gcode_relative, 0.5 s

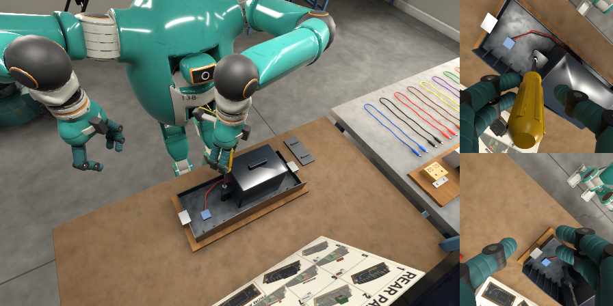R 337 -316 295, 0 0 -100, -70 72 0, 40, tips 0 -29 145, 12 28 147, -12 28 146. L 448 -66 270, 0 -2 -100, -57 82 -2, 36, tips 0 27 145, 12 -25 146, -12 -27 147. Base. Camera 704 -227 742, -46 31 -83, 47 88 6

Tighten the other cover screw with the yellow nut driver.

T1 G91 G1 X0.0 Y0.0 Z0.0 A0.0 B0.0 C0.0 S40.2
T2 G91 G1 X1.1 Y-1.7 Z-0.3 A-0.3 B0.4 C36.4 S38.6
T2 M100 (index) 0.0 -0.9 0.8
